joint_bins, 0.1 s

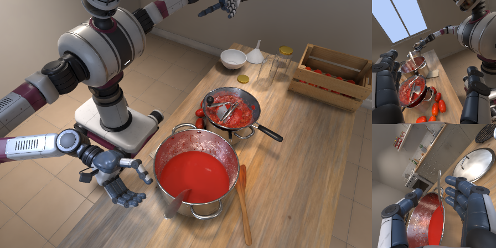R joints 117 93 84 129 23 37 29, 643 -422 278, 98 1 -17, -12 -67 -73, 43, tips 0 -31 145, 23 29 147, 0 29 147, -23 29 147. L joints 145 80 68 92 2 -88 -10, 475 311 409, -15 -99 -7, -90 16 -41, 126, tips 0 76 145, 23 -74 147, 0 -74 147, -23 -74 147. Torso joints 121. Camera 874 -588 869, -32 55 -77, 86 52 1

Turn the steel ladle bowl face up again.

129 131 130 130 135 129 123 104 128 125 128 128 131 128 128 131 128 128 130 128 128 128 128 128 128 128 128 255 128 128 128 128 128 128 128 128 128 128 128 128 128
